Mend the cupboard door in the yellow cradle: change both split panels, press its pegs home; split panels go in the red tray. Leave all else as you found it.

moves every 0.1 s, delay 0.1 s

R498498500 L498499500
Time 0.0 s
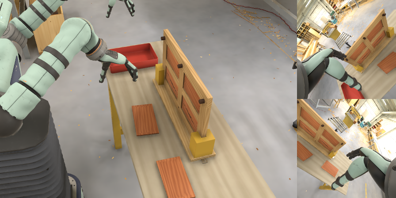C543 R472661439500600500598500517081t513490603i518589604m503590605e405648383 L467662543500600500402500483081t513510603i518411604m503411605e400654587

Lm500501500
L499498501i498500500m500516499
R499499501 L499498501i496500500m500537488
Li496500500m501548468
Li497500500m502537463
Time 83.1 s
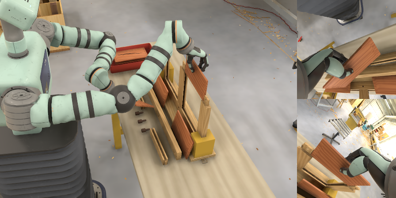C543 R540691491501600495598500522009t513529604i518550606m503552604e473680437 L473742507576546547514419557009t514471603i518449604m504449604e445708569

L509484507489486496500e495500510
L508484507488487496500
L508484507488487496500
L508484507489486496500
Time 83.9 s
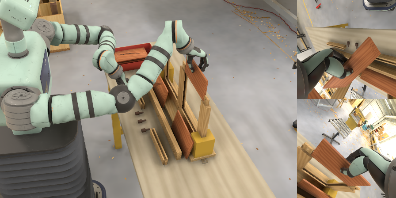C543 R541691491501600495598500522009t512529604i516550605m504552604e473680437 L481731514560556557480442579009t514471603i518449604m504449604e442705576

L509484507488486496500
L508484507489486496500
L508483507489487496500
L509483508489487497500
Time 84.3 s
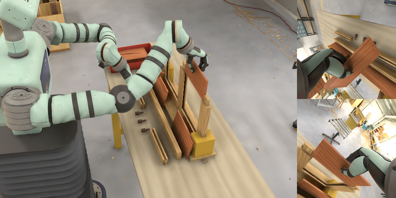C543 R540691491501600495598500522009t511529604i516550605m504552604e473680437 L485725517551564557460459582009t514471603i518449604m504449604e441703579

L509484508489486497500
L509484507489486496500e498501503
L508484507489487496500
L508484508488487496500
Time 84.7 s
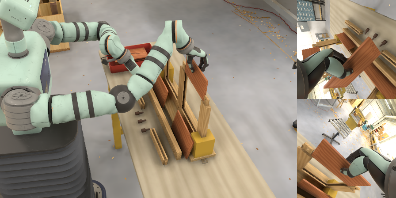C543 R541691491501600495598500522009t511529604i516550605m504552604e473680437 L489719521543572555441475577009t514471603i518449604m504449604e440702581

L509483508488486496500
L509483508489487496500
L508483507489487496500
L508484507489486496500
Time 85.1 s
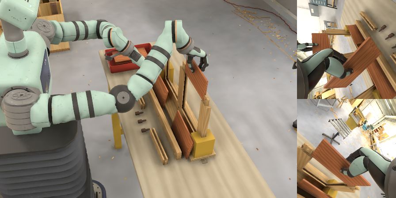C543 R540691491501600495598500522009t511529604i516550605m504552604e473680437 L493712525536579550426492567009t514471603i518449604m504449604e439700583

Rt504514495i501487495m500498499 L508484508489486496500
L508484508489487496500
L508483508489487496500
L508484508488486496500
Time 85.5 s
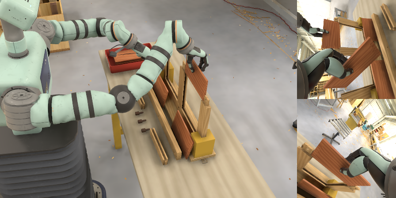C543 R541691491501600495598500522009t512529604i518550605m504552604e473680437 L497706528531585542414507550009t514471603i518449604m504449604e439698584

L508484508488486496500
L508483508489487496500
L508483508489487496500e502499497
L508484508489486496500
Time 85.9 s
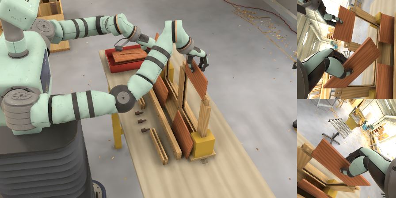C543 R541691491501600495598500522009t513529604i518550605m504552604e473680437 L501700532528590532406519529009t514471603i518449604m504449604e439696585

L508484507489486496500
L508484507489487496500
L508484508489487497500
L508484508489487497500t502486495i499508497m500504499
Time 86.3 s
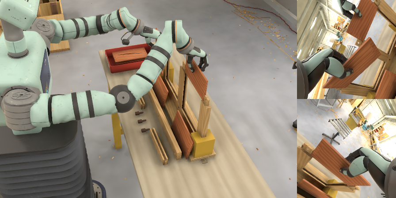C543 R541691491501600495598500522009t513529604i518550605m504552604e473680437 L506693536527594520404527501009t514471603i518449604m504449604e440694584

L507484508489486496500
L507484507489487496500
L505487506491489497500
L503490504493492497500
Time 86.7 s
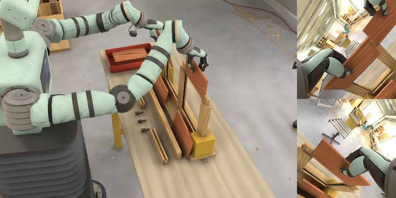C543 R541691491501600495598500522009t513529604i518550605m504552604e473680437 L510688539528595511407530481009t514470603i517448605m503449605e441692583

L501494501497496498500
hold
L499498499
hold
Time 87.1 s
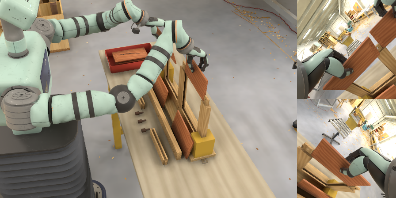C543 R541691491501600495598500522009t513529604i518550605m504552604e473680437 L511686540529595508408531474009t514470603i517448605m503449605e441691583

hold
Lt500487495i500509497m500505498
R498498498 L498498498
hold
R498498498 L498497498
hold
